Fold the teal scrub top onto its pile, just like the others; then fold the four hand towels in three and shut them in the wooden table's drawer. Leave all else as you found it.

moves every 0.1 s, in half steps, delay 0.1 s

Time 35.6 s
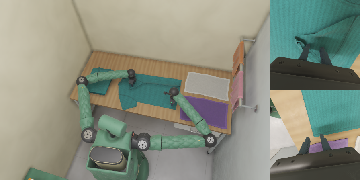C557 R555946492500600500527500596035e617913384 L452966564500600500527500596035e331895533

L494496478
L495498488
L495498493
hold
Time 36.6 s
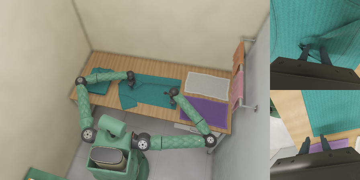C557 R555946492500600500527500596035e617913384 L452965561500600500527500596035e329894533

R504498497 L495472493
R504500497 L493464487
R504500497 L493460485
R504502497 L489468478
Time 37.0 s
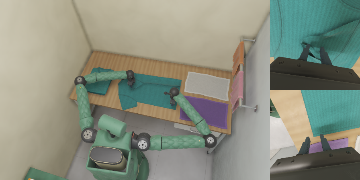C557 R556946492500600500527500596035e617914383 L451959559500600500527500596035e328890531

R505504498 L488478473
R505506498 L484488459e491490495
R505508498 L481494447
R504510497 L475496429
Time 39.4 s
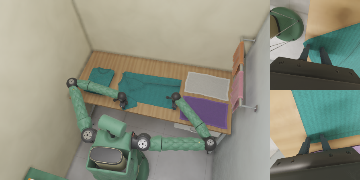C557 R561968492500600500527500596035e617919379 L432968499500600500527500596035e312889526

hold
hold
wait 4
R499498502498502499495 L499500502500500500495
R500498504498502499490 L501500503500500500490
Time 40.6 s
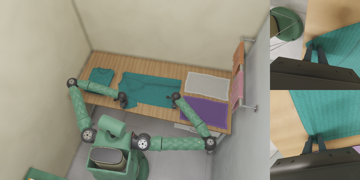C557 R562968493500600500527500596014e617919380 L433968500500600500527501596014e312889526

R500500504 L500500504
R500498504500500500496 L500500504501500498495
R500500504 L500500504
R500500504500500500497 L500500504500500500497
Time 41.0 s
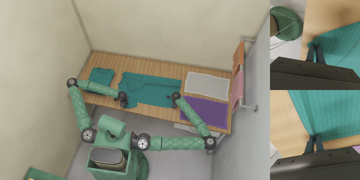C557 R562968495500600500527500596005e617918381 L433968501500600500527500596004e311890526

R500498504 L499500506
R500500504 L499500506
R500500504 L500500504
R500498504 L500500504
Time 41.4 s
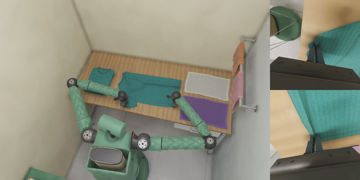C557 R562968496500600500527500596005e618918382 L433968502500600499527501596004e312890526

R498500504
hold
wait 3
R498498499 L498496499
R498496499 L498492499
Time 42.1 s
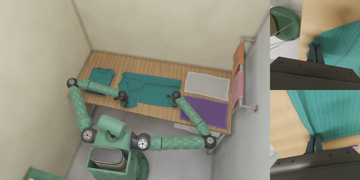C557 R562968496500600500527500596005e618917383 L433968503500600499527501596004e312890526

R498492499497500501500 L499482502500500500500
R498488499 L499470502497500501500
R497482501497500501500 L498462504e503480495
R497478501497500501500 L501454507496500503500
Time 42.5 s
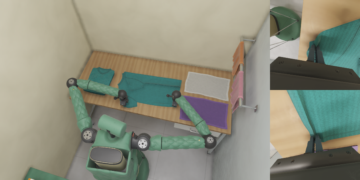C557 R563967496500600498527502596005e618916384 L433964503500600498527502596004e311887525

R499476502497498501500 L503446511495500502500
R500476504495500502500e498478524 L503440515493500501500
R501474510495500502500e498472529 L504436525493500501500
R502472513495500502500 L508436532492500502500
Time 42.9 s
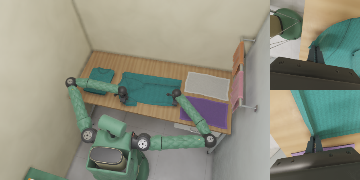C557 R563962498499600495527505596005e617913387 L434952507498600494527506596004e310882523

R502476513495500502500 L511442538494500503500
R503476515495500502500 L514444544494500503500e519486503
R504478518495500502500 L513448551492500502500e520488504
R506478519493500501500 L514452553493500501500e524494506
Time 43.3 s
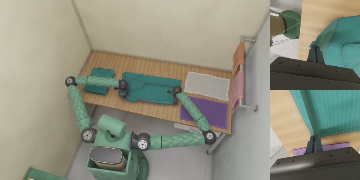C557 R564958501497600491527509596005e617909392 L437940516496599488527512596004e313879523

R505480521493500501500 L516458559495500502500e528498511
R505484523495500502500 L517466561494500503500e534502514
R505486523495500502500 L518472562494500503500e537506516
R505488523495500502500 L517476564495500502500e540508515
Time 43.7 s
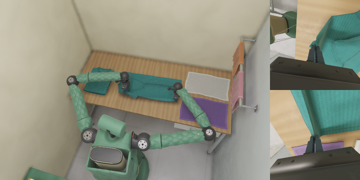C557 R565954506496599486527515595005e616904398 L441932530495598483526518595004e319878525

R505490523495500502500 L518482567495500502500e541510516
R505494523496500500500 L518492567493500501500e545514518
R505496523496500500500 L518498567493500501500e548518520
R505498523495500502500 L518504567495500502500e550520521
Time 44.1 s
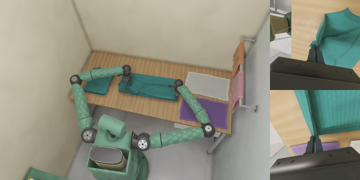C557 R567953512495598482526519595005e615901404 L445929545494597477526524593004e326879528

R505498523495500502500 L517508564494500503500e553522520
R505500523495500502500 L517512561494500503500e549524518
R505504521495500502500 L516520559495500502500e551528519
R503506520495500502500 L515526556495500502500e551530519
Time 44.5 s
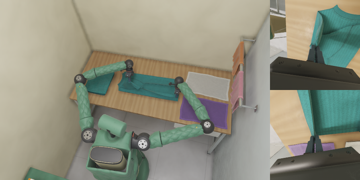C557 R568954518494597477526523594005e613898411 L449932559492596472526529592004e335883531

R504508518495500502500 L513532551495500502500e554532518
R505510516495500502500 L512536545495500502500e550534516
R502512513495500502500 L511542538495500502500e550536516
R503512511495500502500 L509544534495500502500
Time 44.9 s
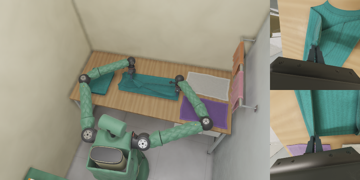C557 R570957522492596473526528592005e612896416 L452940570491594467525534590004e343889534

R501512507496500500500 L506544526493500501500
R499514506496500500500 L503544520493500501500
R500512504495500502500 L502540513495500502500
R499510502 L501534507496500503500
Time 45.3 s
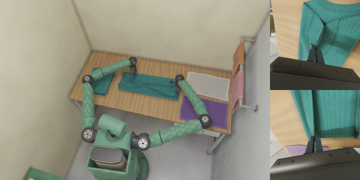C557 R570961524492595469526532591005e611896420 L454950576490592462525540588004e348896536

R500506500497500501500 L500526504e528518506
R498504499 L499520502497500501500
L498512499
R498500499 L496510498
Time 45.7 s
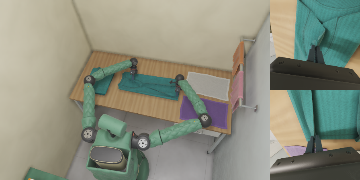C557 R570963524491594468525534591005e611897421 L454956577488591459525542587004e350899537

R498498499
L498498499
hold
hold
hold
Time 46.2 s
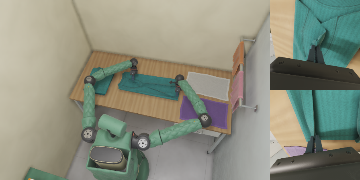C557 R570963524491594468525534591005e611897421 L454957577488591459525542587004e350899537

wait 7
R498498499505500498500 L498502499508500498500
R498500499514500496500 L498508499519500494500
R497502496522500494500 L498510499525500491500
R497502496524500493500 L498512499531500490500
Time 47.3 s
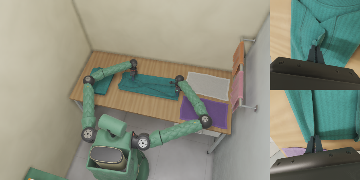C557 R570964524493597476526525593005e612898416 L454959578492595470526531592004e345898536

R499504497527500492500 L499516502535500490500e475492495
R498504499527500492500 L498516504535500490500e480490496
R498502499524500493500 L499512502528500490500
R498500499519500494507 L499508502520500493513
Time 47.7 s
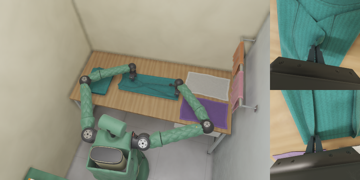C557 R570965524499600496527504596005e615903408 L454963578498600495527505596004e337895535

L500504500511500497500
R498498499503500499500
hold
R496496498500500500513 L496496498501500498518
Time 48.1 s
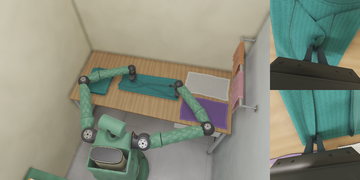C557 R570966524500600500527500596022e615904406 L455964579500600500527500596027e336895534

hold
hold
hold
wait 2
R498498499500500500512 L498498499500500500517
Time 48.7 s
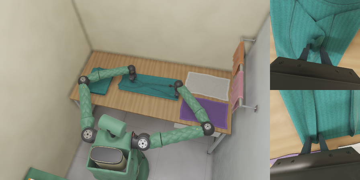C557 R570966524500600500527500596025e615904406 L454964579500600500527500596035e336895534

hold
hold
hold
R497494496501500498513 L497496496500500500518
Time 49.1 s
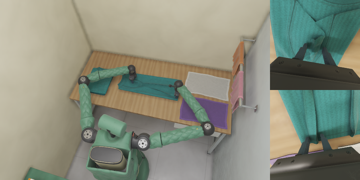C557 R570966524500600500527500596037e615904406 L455964579500600500527500596052e336895534

hold
R498496499500500500500
hold
hold
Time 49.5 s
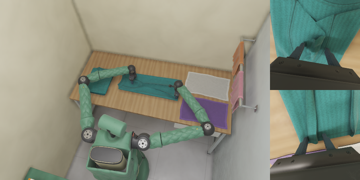C557 R570966524500600500527500596050e615904406 L454963578500600500527500596070e336895534

L498498499
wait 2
R498496499 L499496502
R499496502 L500498504
R500496504e496488520 L501498507
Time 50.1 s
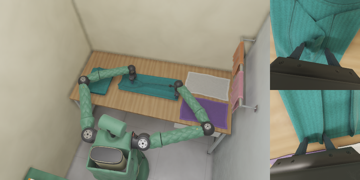C557 R570966525500600500527500596050e615904406 L455964579500600500527500596070e336895534

R500496509 L502498513
R502496513 L504498518
R504498514 L505498521
R505498516 L506498526
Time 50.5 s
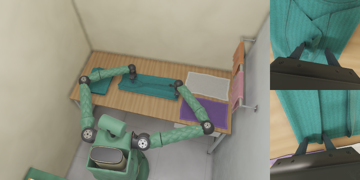C557 R571966528500600500527500596050e615902409 L456964583500600500527500596070e339896535

R504496518 L507498529
R505496521 L507498529e536506506
R505496521 L507498529e536508506
R504496518 L506496526
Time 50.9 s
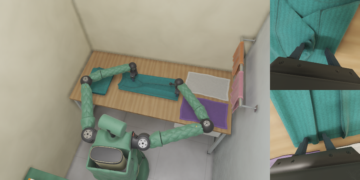C557 R572966532500600500527500596050e614901412 L457964589500600500527500596070e343896536

R503496515 L507496524
R503496515 L505498523
R503496515 L505498521
R502496513 L503498520
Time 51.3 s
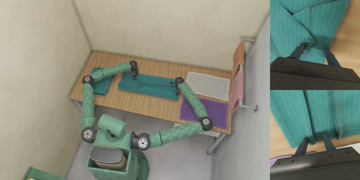C557 R573966536500600500527500596050e613900416 L459964595500600500527500596070e347898536

R501496510 L504498518
R501496510e492488527 L505498516
R501496510 L504496514
R501494507 L500496512
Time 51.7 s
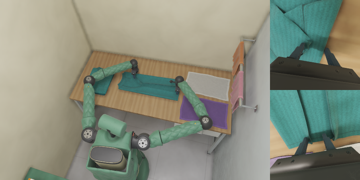C557 R574966539500600500527500596050e612898418 L460964599500600500527500596070e350898537

R500496504 L500496509
R500496504 L501496507
R499496502 L500496504
R500488500 L501490503
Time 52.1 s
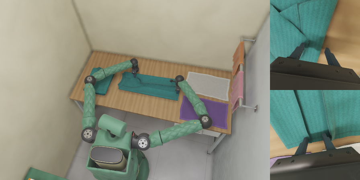C557 R575966540500600500527500596050e612898419 L461964601500600500527500596070e351899537

R498480499 L499482502e522496501
R498472499 L499474502
R498464499 L499468502
R497456501 L500464500
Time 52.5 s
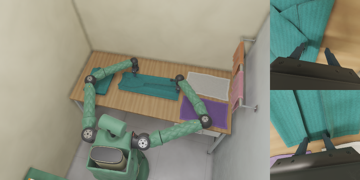C557 R575962540500600500527500596050e612897419 L461961602500600500527500596070e352896537

R497454501 L498458499
R498454499 L498458499
R498460499 L498462499
R498466499 L498470499
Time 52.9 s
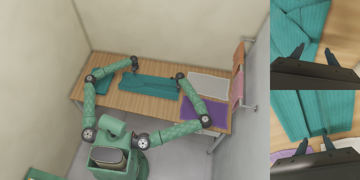C557 R575953541500600500527500596050e611895419 L461953602500600500527500596070e352893536

R498472499e493486517 L498476499
R498480499 L498484499
R498486499 L496488498
hold
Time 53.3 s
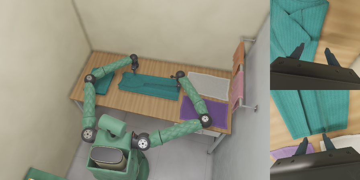C557 R575949541500600500527500596050e611893419 L461949603500600500527500596070e352892536

hold
hold
R495496497
R492496498 B502499499
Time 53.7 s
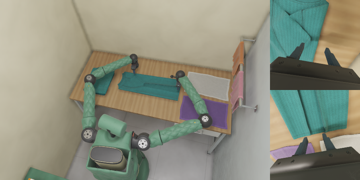C557 R575948541500600500527500596050e611893419 L461948603500600500527500596070e352891536

R488494498500498500500 B504498497
R483496498 B505497496
R479498497500498500500 B506497495
R472496496500498500500 B508496494
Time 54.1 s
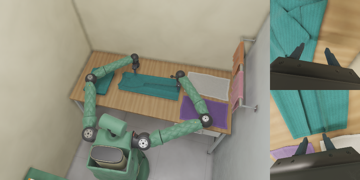C557 R575948541500600500527500596050e612893419 L465949604500600500528500596070e356892538

R466496495500496500500 B510495493
R463496496500496500500 B511494492
R462498498500496500500 B512494491
R459496496 B513493490
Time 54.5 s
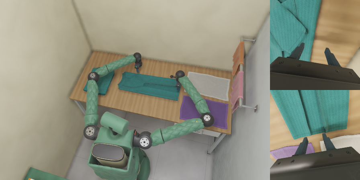C557 R574948541500600500527500596050e616892421 L473948607500600500531500595070e362892544

R457496495500496500500e492488523 B514493490
R457496495500496500500e492486523 Le518504501 B514493490
R455494496500496500500 B514493489
R455494494500496500500 B514492489
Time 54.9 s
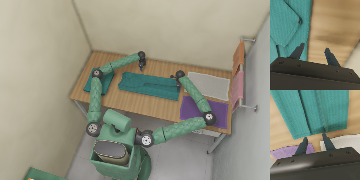C557 R574948541500600500527500596050e620890422 L486948611500600500534500594070e372891551

R455496494500496500500 B514492490
R457498495500496500500 B514493490
R461498497500496500500 B513494490
R461496497500496500500 B512494491
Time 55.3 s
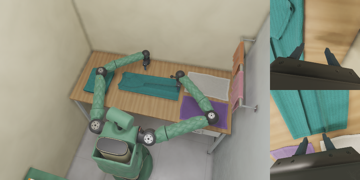C557 R575948541500600500527500596050e624889424 L496949614500600500536500593070e381891558

R463494496500496500500e493488521 B511494492
R468494496 B510495492
R472496496500498500500 B509495493
R479498497500498500500 B507496495
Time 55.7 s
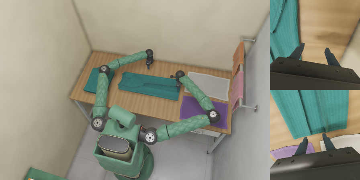C557 R575948541500600500527500596050e627887425 L504948616500600500539500592070e388891563

R485496499 B505497497
R488496498500498500500 B504498497
R490496497
hold
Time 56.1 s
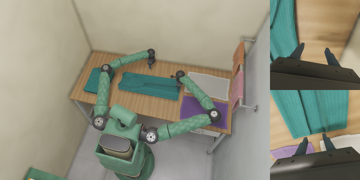C557 R575948541500600500527500596050e629886426 L507948617500600500539500592070e391891565

hold
hold
hold
hold
R497496496500502500500 L500496496500502500500
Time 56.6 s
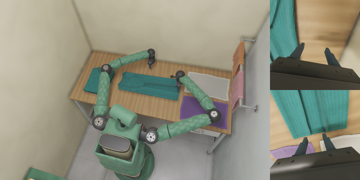C557 R575948541500600500527500596050e629886426 L507948617500600500539500592070e391891565

R495496493500506500500 L504496493500504500500
R493496487500510500500 L513498489500508500500
R492496482500516500500 L520498484500512500497
R490496476500522500500 L529498477500518500500
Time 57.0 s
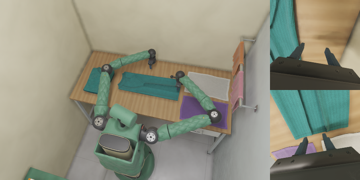C557 R574948538500600500534500594050e629887424 L510948615500600500545500589070e393891565

R488496473500526500500 L536500472501522498500
R486496467500530500500 L542500468501526498500e548512496
R486496467500534500500 L545500468500528500500e556510494
R486498467500536500500 L550498463500530500500e558514493
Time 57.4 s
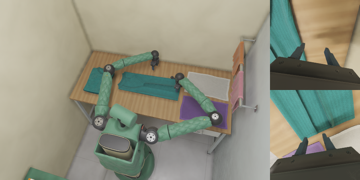C557 R572948532500600500554500584050e630888420 L520949609500600500561500579067e401891564

R486498467500536500500 L550500463500530500496e557516492
R485498469500536500500 L549500465500530500500e559516491
R488496473500536500500 L547500464500528500500e559518491
R487496477500536500500 L547500464500528500500e556518490
